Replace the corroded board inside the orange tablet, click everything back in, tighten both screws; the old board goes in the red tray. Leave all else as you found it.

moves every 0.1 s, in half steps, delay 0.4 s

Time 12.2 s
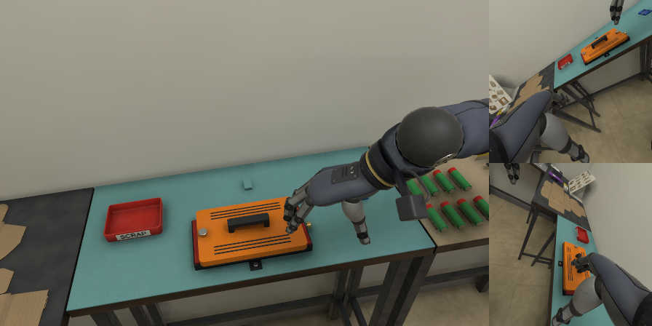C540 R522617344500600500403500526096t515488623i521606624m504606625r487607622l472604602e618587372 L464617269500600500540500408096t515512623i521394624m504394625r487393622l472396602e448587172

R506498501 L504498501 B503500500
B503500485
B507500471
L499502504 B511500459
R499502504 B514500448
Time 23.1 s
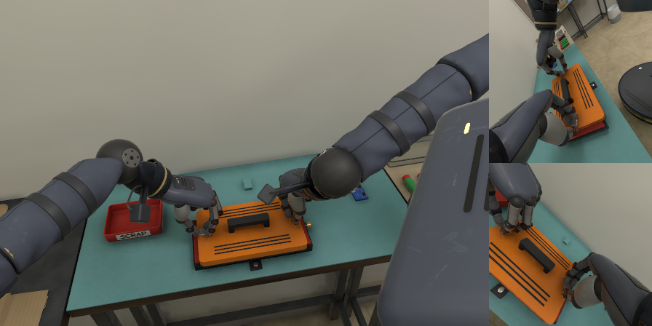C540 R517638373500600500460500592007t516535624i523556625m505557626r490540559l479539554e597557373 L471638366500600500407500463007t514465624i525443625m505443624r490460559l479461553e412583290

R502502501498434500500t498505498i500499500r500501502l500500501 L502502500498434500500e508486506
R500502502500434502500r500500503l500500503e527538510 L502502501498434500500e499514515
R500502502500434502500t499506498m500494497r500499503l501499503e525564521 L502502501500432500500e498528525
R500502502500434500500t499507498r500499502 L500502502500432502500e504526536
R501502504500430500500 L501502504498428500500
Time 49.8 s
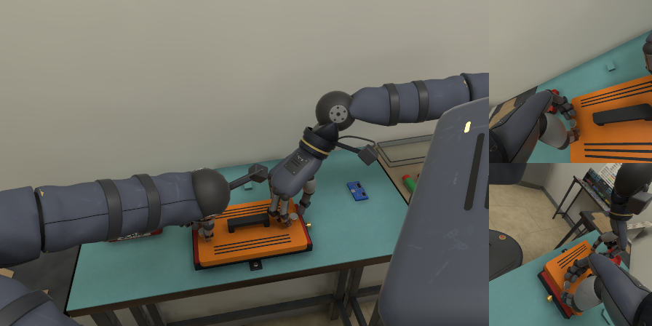C540 R517638373501600500411501455023t516528624i524566626m506566625r490540564l478540558e613581380 L471638366500600500542500409023t515473624i524434626m506435625r490459564l478460557e424561297

R500500498498562500500l500499501e481450480 L498502500500560500500l501501501
R500500498498560500500e487492499 L498500500500558500500
R500500500500560500500e488512511 L500498502500560500500e482548494
R501498504500566500500 L501498504500566500500e478574503
R499500502500574500500 L498502499500572500500
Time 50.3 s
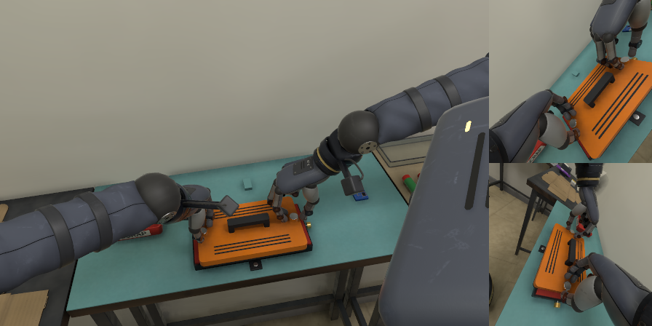C540 R517638373500600500402500518023t515528624i524566626m506566625r490540566l478539559e616561372 L471638366500600500478500402023t515473624i524434626m507435625r490459566l478460559e415568284

R498498500500578500500 L496502499502578500500
R500500498500588500500e416474500 L500500500500588500500
R500500500500598498500 L502500500500598500500
R499500502500604498500e389476489 L502500500500606500500
R498502500500608498500 L500502500500608500500
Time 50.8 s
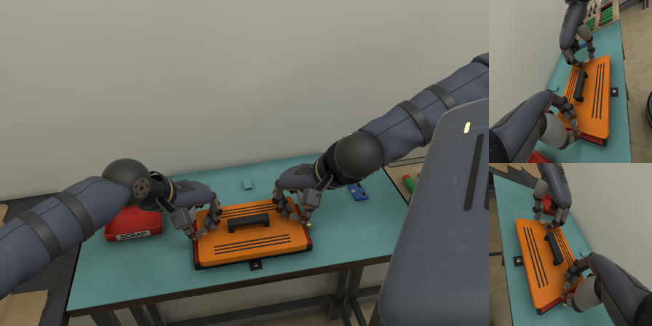C540 R517638373500600500430500572023t515528624i524566626m506566625r490540566l479539560e609560373 L471638366500600500427500432023t515473624i524434626m507435625r490460566l479461560e411580283

R500500500500610498500e400496485 L500500502500608500500e547510587
R501502498500608498500 L502500501500608500500
R501500498498608499500e425512487 L502500501500608502500e560498580
R501500498498606500500 L500500500500606502500
R500500500500588500500 L498500500501586504500
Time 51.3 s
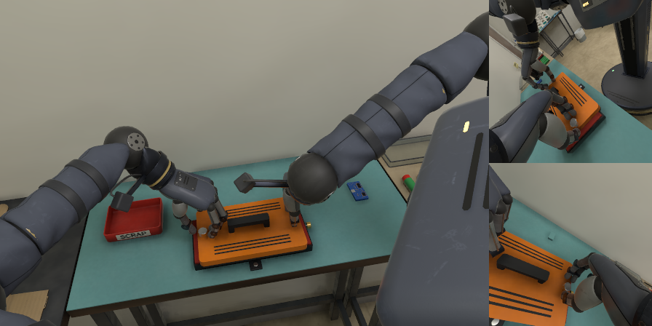C540 R517638373499600500515500599023t515528624i524566626m506566625r490540566l479539560e585554371 L471638366500600500402500518023t515473624i524434626m507435625r490460566l479461560e416588299

R500502500500562498500 L500500500501562504500e534484531
R500500498498532499500 L500500500500534502500
L500498500500512502500
R500500498500502500500
hold
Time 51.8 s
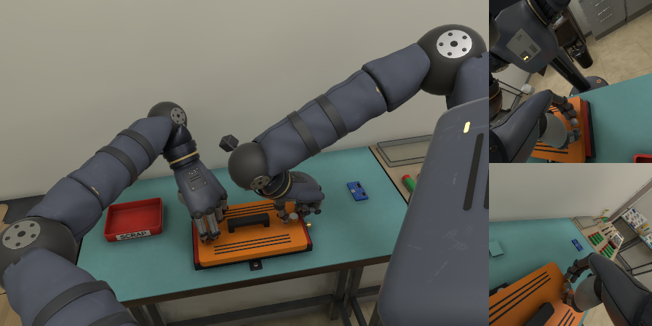C540 R517638373499600501586500551023t515528624i524566626m506566625r490540566l479539560e567558369 L471638366501600500451500587023t515473624i524434626m507435625r490460566l479461560e429589318

hold
R500500500500498500500t500503500i500496500m500497500 Lt500497500i500504500m500503501
Rt500505500i500494500m500495500 L500500500500498500500t500495500i500506500m500504501
R500500500500496502500i500494500 Lt500495500i500506500m500505500
Rt500504500i500494500m500495500 L500500500500496500500t500496500i500506500m500506500
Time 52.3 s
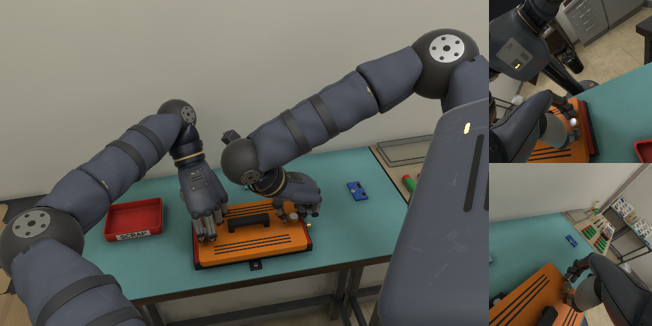C540 R517638373500600500591500542023t515528624i524566626m506566625r490540566l479539560e565559369 L471638366500600501460500592023t515473624i524434626m507435625r490460566l479461560e432587320

R502500500500494500500t500504500i500494500m500495500 L500500500500494500500t500496500i500506500m500506500
R502500500500484500500t500499500m499500500 L500500500500484500500t500500499i500502499m500501499
R500500500500450500500t501506498i499497498m500499499l500500499 L500500500500450500500t501494498i499504498m499502498r500500499l500500499e476498477
R500500500500414500500t501512496i498495497m500497498r500500497l501500498 L500500500500414500500t501488496i498506497m499505497r500500497l500500497
R500498498500396500500t501515496m500495498l501500497e552476504 L500498498500396500500t502486496i498508497m499506497l501500497e445498433
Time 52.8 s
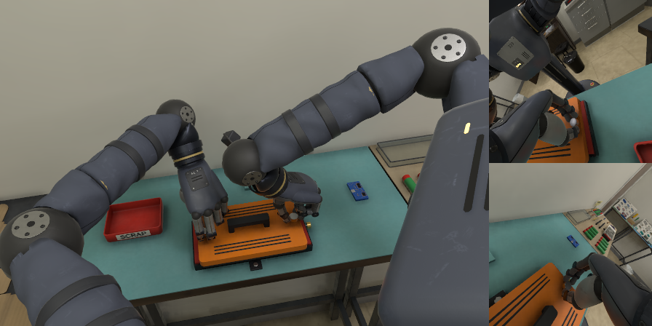C540 R517638373499600500589500545012t515532625i524559626m507560625r490540566l479539560e566559369 L471638366500600500458500591012t515468625i524440626m507440626r490460566l479461560e432587320

R502498500500392500500t500514496i499494498m500494498r500500497 L500498500500392500500r500500497
R502498500500392500500r500500497l501500497 L500498500500392500500r500500497l501499497e445492416
R502498500500392500500r500500497e593500513 L502498500501392498500
R502498500500392502500m499494497r500500497l500500498 L502498500501392498500r500500497l500500498
R502498500500394502500r500500497l500500498e610518511 L500498500500394498500r500500497l500500498e471474423
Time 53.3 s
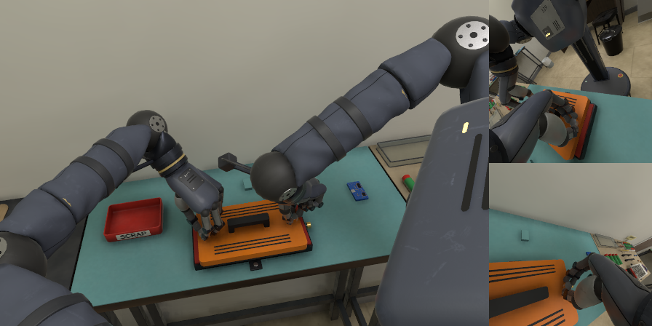C540 R517638373500600500553501585009t516534624i524557625m506559625r490540564l479539558e573556370 L471639366500600500417499556009t514466624i524441625m506442625r490460563l479461557e424587311

R502498501500404502500 L502498501500404500500
R502498501500414502500r500501498l500501498 L502498500502414500500e495450452
R500500502500422502500e569524498 L502500500501422498500r499499498l500499499
R500500502500428502500e549504490 L502500501500428498500
R500500502500430500500t499513496r499501499l500501499 L500500502500430500500
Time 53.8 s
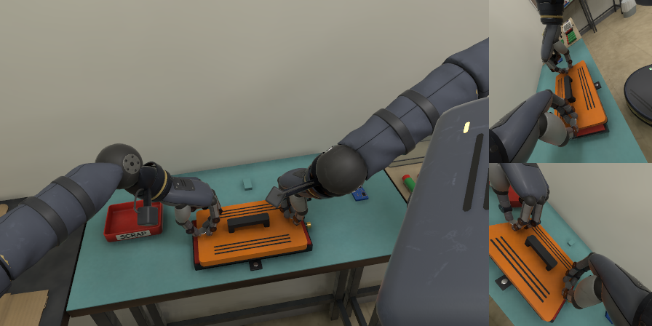C540 R517638372501600499451501587009t516534624i524557625m506559625r491540559l479539554e598557373 L471638366500600499412499453009t515466624i524441625m506442624r490460559l479460553e412583290

R500498502500432500500 L502500500500432500500m501504499r500499499l500499499e504486501
R501498504499434502500e529542512 L502500501498434500500e499518513
R499500504499436502500r500501499l500501499e527568520 L500500502498434500500e496532526
R501500504500436502500 L500500502500434502500r500498499e504524536
R501500504500430500500 L500500502500428500500
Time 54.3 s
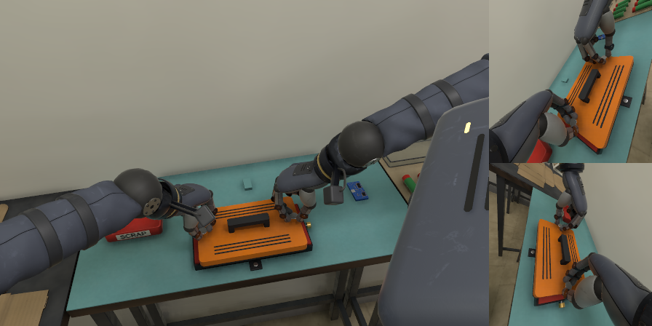C540 R517638372501600500406501535009t515534624i524557625m506560625r490541557l479541552e613560372 L471638366500600500461500408009t515466624i524442625m506443624r490459557l478459552e413570282

R499500504500422500500 L500500502500420500500
R499502504500414500500 L500502502498414500500
R499502504500404500500e444552526 L501502504498404500500e555472584
R499500502500396500500 L500500502498396500500e573462590
R499500502500392500500 L500500502498392500500
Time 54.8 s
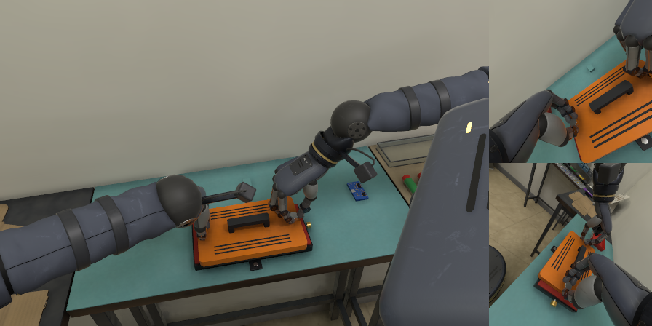C540 R517638372501600500403501474009t515534624i524556625m506559625r490542556l478542551e618574377 L471638365501600501523500403009t514466624i524442625m507442625r490457556l478459551e414575288

R499500502500390500500e400518513 L500500502496390501500e570492580
R496502501500390498500 L500502502496390501500e575478566
R496500501501398498500 L500500502496398501500e579456549
R498500500501420498500 L500498502499420502500
R498500499501446498500 L500498502498446500500e538484520
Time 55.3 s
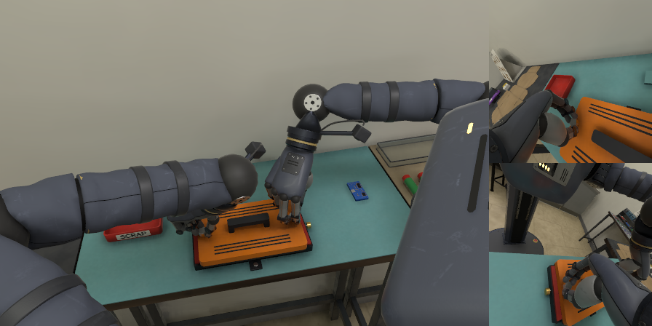C540 R517638373499600501452500412009t515534624i524556625m506560625r490542556l478542551e603587383 L471638366501600501586499449009t514466624i524442625m507442625r490457556l478459551e428568308

R498500499501474498500 L500500502498474499500
L500500502498492500500t504487496
hold
hold
Rt500508497i499497499m500496498r500501500 Lt503491497i499505498m499504498
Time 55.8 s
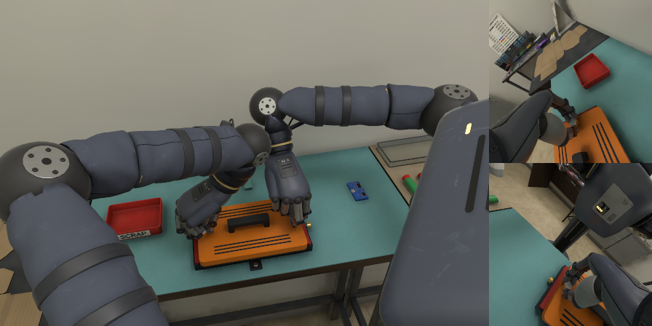C540 R517638373499600500531500405009t515534624i524556625m506560625r490542556l478542551e583589383 L471638366500600501596499528009t514466624i524442625m507442625r490457556l478459551e443562320

Rt500502500i500499500m500499500r500501500 Lt501498500i500501500m500501500
Rt500499500i500501500m500501500r500499500 Lt500501500i500499500m500499500
Rt500498500i500502500m500502500r500499500 Lt500502500i500497500m501497500
Rt500497500i500504500m500504500 L500500500t500503500i500496500m500496500
Rt500495500i500507500m500506500r500500501l500500501 Lt501505500i500494500m500493500r500501501l500500501
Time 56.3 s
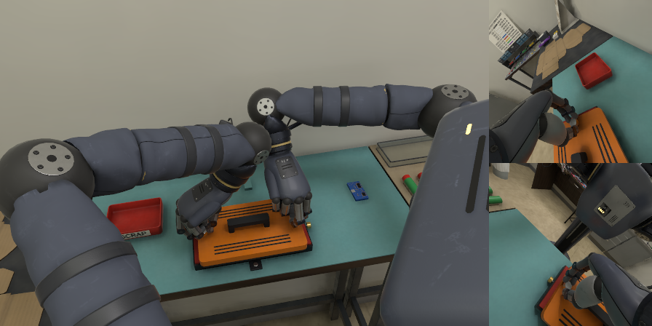C540 R517638373499600500532501405009t515534624i524557625m506560625r490542556l478542551e582589383 L471638366500600501596500529010t514466624i524442625m506442625r490457556l478459551e444561320

Rt500494500i500510500m500506500r500500503l500499503 Lt501507500i500493500m500492500r500502504l500500503
Ri499507500r500499503l501497504 Lt501504500m500495500r500501503l500501503
Rr500499507l500499504 Lr500502506l501502505
Rr500499505l500499502 Lr500500504l501501503
Rr500500504l500500502 Lr500500504l500500503
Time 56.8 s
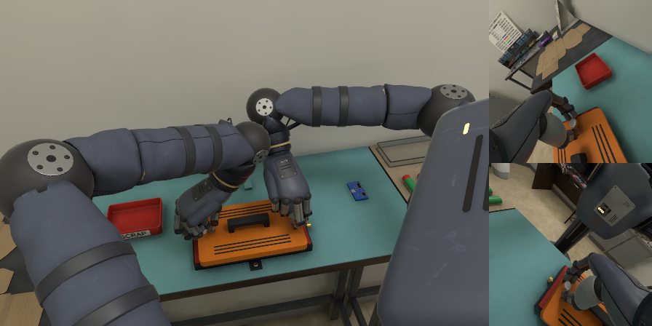C540 R517638373500600500532501405020t515529625i524563625m506565625r490542557l478542551e582588383 L471638366500600501596500529021t514472624i524436625m507435625r490457556l478459552e444561320

R500500500r500500502 Lr500500502l500500502
R500496500r500500502l501500502 L500496500r500500502
R500484500 L500482500r500500502
R500470500l500500502 L500468500l501500501e510470489
R500464498l500500502 L500464500r500501501e517458486
R500468498500508500500 L500468498500508500500e508468484
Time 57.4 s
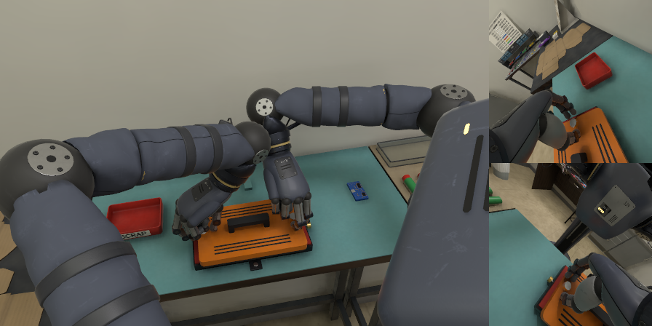C540 R517638373500600501532501405028t515525625i523568625m506568625r490540564l478539556e582588383 L471638366500600500596500529028t515475624i524432625m507432625r490459563l478460557e444561320

R496480499500536500500 L493484497500538500500l500501501e484482475
R492490500500564500500 L485498497500566500500e465490463
R487496499498576500500e554494504 L481502496500578500500e446504455
R485500497498576500500e558494501 L481502496500578500500
R485500497500576500500e559492498 L477502497502578500500
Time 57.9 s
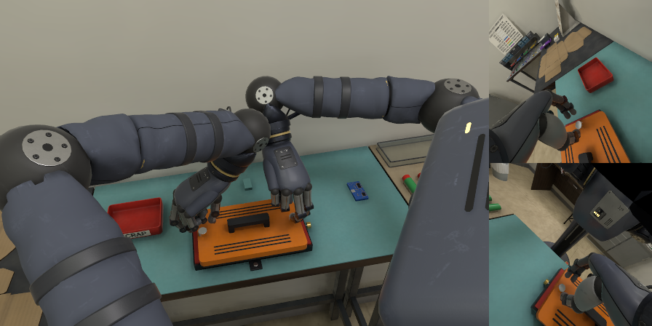C540 R517631373500600501530501405028t515525625i523568625m506568625r490540566l478539559e582585382 L471631366500600500596500527028t515475624i524432625m507432625r490460566l479460559e446555317

R483500498500578502500e559490496 L474504496502578500500
R481498496500578502500e554484493 L474504494500578500500
R481498496500576502500e547476491 L474504494500578500500
R481500496500576502500e540464486 L472504496502578500500
R481500496500576502500 L472504496502578500500
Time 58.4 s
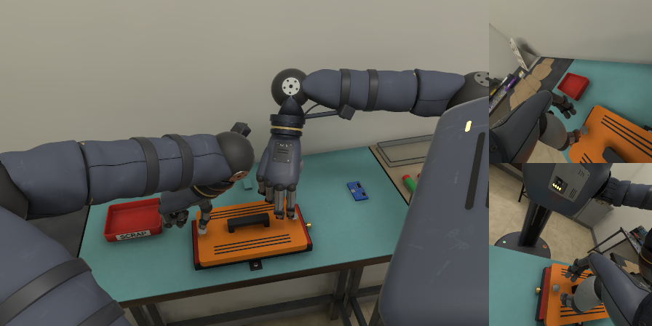C540 R513630372501600500466501406028t515525625i523568625m506568625r490540566l478539559e595583383 L466632365500600500592500461028t515475624i524432625m507432625r490460566l479461560e432555305

R481500496500576502500 L474504494500580500500
R480500494499576502500e507432476 L474504494500578500500
R481500496498574500500e490414467 L474504496502574500500
R481498496500570500500e469398456 L477502497502572500500
R483498496500566500500e451386442 L481502498500568500500
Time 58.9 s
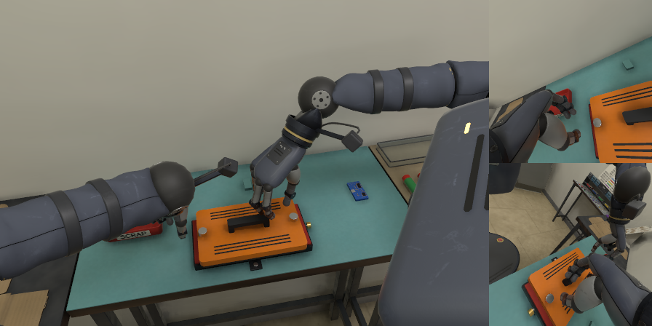C540 R508630372501600501413501451028t515525625i523568625m506568625r490540566l478539559e606576380 L459633364501600500543500410028t515475624i524432625m507432625r490460566l479461560e416565283

R485500495500564500500 L485502497500566500500e485548487
R485500497500562500500e430408432 L487502497502566500500e485560499
R483500498500564500500e443454460 L485504497502566500500e492546508
R483500498500566500500e451484483 L487502499500568500500
R481502498500570502500e449504500 L492500502500572502500
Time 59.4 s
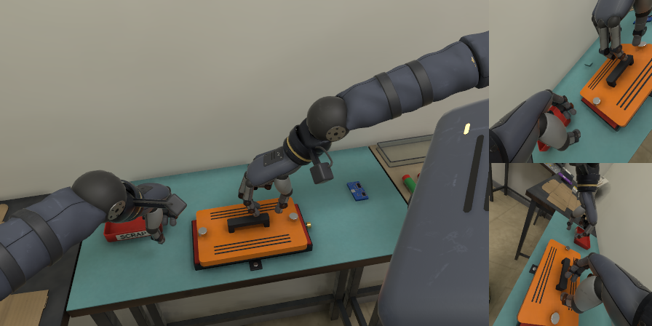C540 R503630371500600500401500514028t515525625i523568625m506568625r490540566l478539559e601552370 L453634363500600500477500403028t515475624i524432625m507432625r490460566l479461560e409575269

R481502498500576502500e446526517 L496500501502570501500
R479504497500578500500e441546530 L498500499502544500500
R479506497500578500500e431542521
R483510496500576500500
R488516495500570500500 L500500500
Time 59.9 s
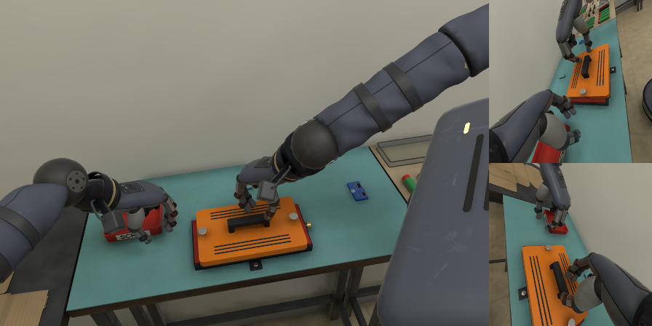C540 R499630370500600500426500567028t515525625i523568625m506568625r490540566l478539559e586540361 L450634363500600500425500434028t515475624i524432625m507432625r490460566l479461560e408584273

R495530497500544500500
R498540500
R500528502
R502508500500500500500
hold
